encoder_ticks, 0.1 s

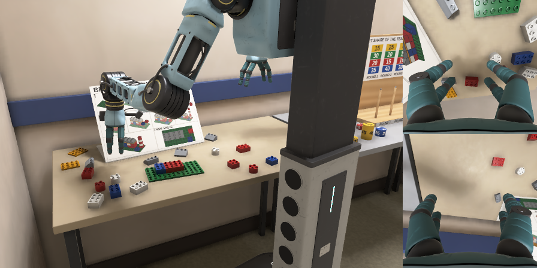R joints 42 54 -56 127 -116 100 153, 367 -186 257, 0 0 -100, 0 100 0, 112, tips 19 -66 131, 19 66 131, -19 66 131, -19 -66 131. L joints -4 29 7 95 25 -92 -25, 396 417 100, 3 7 -100, -93 37 0, 59, tips 18 37 131, 19 -38 131, -19 -36 131, -19 37 131. Torso joints 814. Base. Camera -605 715 510, 79 -51 -35, -55 -84 -2
2525,2658,1414,3492,734,3181,3785,112,19,-66,131,19,66,131,-19,66,131,-19,-66,131,2007,2377,2122,3132,2335,1001,1765,59,18,37,131,19,-38,131,-19,-36,131,-19,37,131,814,0,0,2048

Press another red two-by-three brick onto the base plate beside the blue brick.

2525,2658,1414,3491,734,3181,3785,112,19,-66,131,19,66,131,-19,66,131,-19,-66,131,2101,2427,2117,2973,2371,1051,1653,58,18,37,131,19,-38,131,-19,-37,131,-19,37,131,814,0,0,2048
